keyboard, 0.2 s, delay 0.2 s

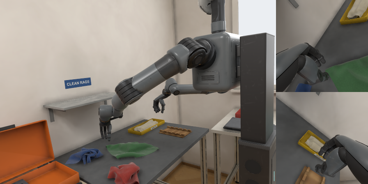R 131 329 1340, 1 100 1, -75 0 66, 27, tips 17 25 123, 26 69 125, 6 68 124, -15 69 121. L -222 424 1138, 0 100 0, 33 0 -95, 27, tips 17 -25 123, 25 -69 125, 6 -69 124, -15 -69 121. Base. Camera 502, -1 13 99, 100 8 0

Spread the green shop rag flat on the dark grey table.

R> a12 f13 s34 e1 L> d12 r1 s20 e3
